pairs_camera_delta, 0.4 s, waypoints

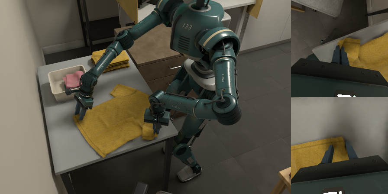R -338 92 1326, -34 83 43, -58 -55 60, 39. L 52 159 1226, 0 73 68, -98 -15 16, 3. Base. Camera 988, 0 -73 -68

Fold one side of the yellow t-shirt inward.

R: position x=-1 y=+7 z=+2 rotation rx=+0.0 ry=-0.2 rz=+0.2 grip=-10 | L: position x=+0 y=+0 z=+0 grip=-1
